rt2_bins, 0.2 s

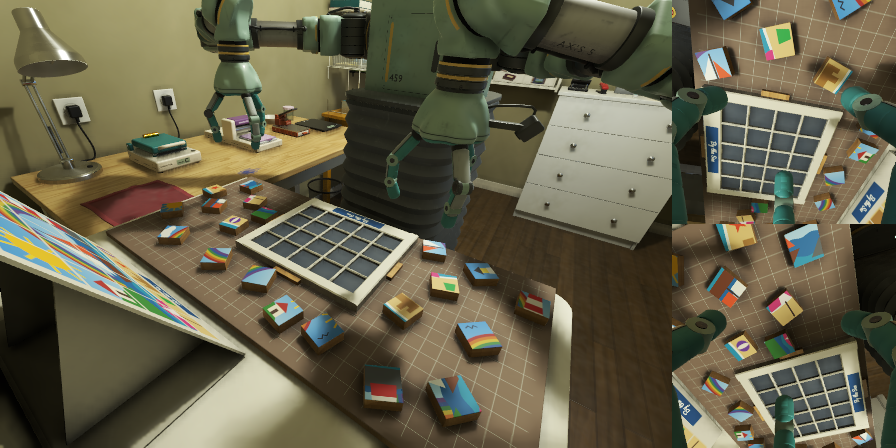R 433 -228 184, -1 1 -100, -70 71 1, 98, tips 0 -58 147, 49 29 147, -49 29 147. L 435 222 183, -1 -1 -100, 71 70 -1, 97, tips 0 57 147, 49 -28 147, -49 -28 147. Base. Camera 845 359 377, -68 -52 -52, -63 78 4

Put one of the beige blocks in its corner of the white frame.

0 128 128 109 128 128 128 78 128 128 128 128 128 128 128 128 128 129 128 109 128 128 128 80 128 128 128 128 128 128 128 128 128 128 128 128
